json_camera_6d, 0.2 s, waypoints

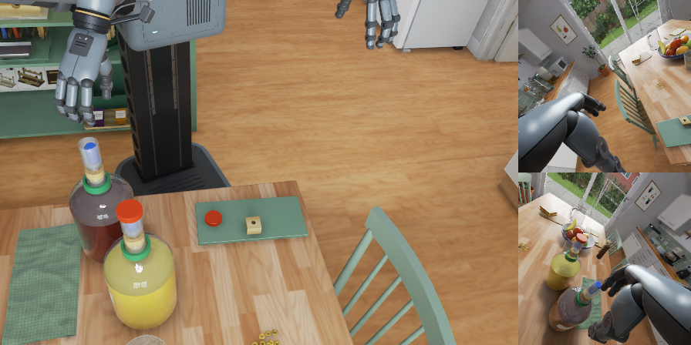R -308 -127 871, -10 67 74, -26 70 -67, 60, tips 17 8 124, 27 85 125, 6 85 125, -16 85 121. L 198 -294 931, -9 67 73, -49 -67 55, 96, tips 17 13 122, 29 -106 123, 6 -107 125, -18 -107 121. Camera 939, 9 -67 -73
{"right": {"position": [-0.308, -0.127, 0.871], "rotation": [0.961, 0.258, -0.101, -0.258, 0.700, -0.666], "gripper": 0.060, "thumb": [0.017, 0.008, 0.124], "index": [0.027, 0.085, 0.125], "middle": [0.006, 0.085, 0.125], "ring": [-0.016, 0.085, 0.121]}, "left": {"position": [0.198, -0.294, 0.931], "rotation": [-0.866, 0.309, -0.394, -0.492, -0.671, 0.554], "gripper": 0.096, "thumb": [0.017, 0.013, 0.122], "index": [0.029, -0.106, 0.123], "middle": [0.006, -0.107, 0.125], "ring": [-0.018, -0.107, 0.121]}}

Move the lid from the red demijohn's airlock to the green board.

{"right": {"position": [-0.307, -0.127, 0.871], "rotation": [0.961, 0.258, -0.101, -0.258, 0.700, -0.666], "gripper": 0.059, "thumb": [0.033, 0.017, 0.125], "index": [0.028, 0.095, 0.124], "middle": [0.006, 0.089, 0.125], "ring": [-0.016, 0.086, 0.121]}, "left": {"position": [0.198, -0.294, 0.931], "rotation": [-0.866, 0.309, -0.394, -0.492, -0.672, 0.554], "gripper": 0.096, "thumb": [0.017, 0.013, 0.122], "index": [0.029, -0.106, 0.123], "middle": [0.006, -0.107, 0.125], "ring": [-0.018, -0.107, 0.121]}}
